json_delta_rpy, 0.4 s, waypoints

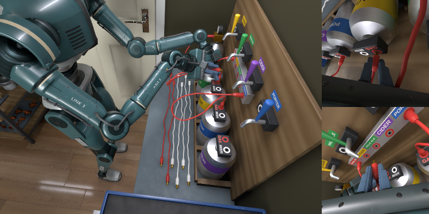R 623 18 371, 84 34 -41, 0 -77 -63, 14. L 675 104 261, 53 -52 -67, 71 70 1, 14. Base. Camera 454 -582 839, -5 63 -78, 99 10 2

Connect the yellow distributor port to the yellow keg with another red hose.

{"right": {"position": {"x": 1.4, "y": 0.1, "z": -1.1}, "rotation": {"roll": 0.0, "pitch": 0.1, "yaw": 0.0}, "grip": 0.00}, "left": {"position": {"x": 0.1, "y": 0.0, "z": -11.3}, "rotation": {"roll": 0.2, "pitch": 1.0, "yaw": -0.1}, "grip": 0.00}, "base": {"forward": 0.6, "left": 0.0, "turn_left": 0.0}}
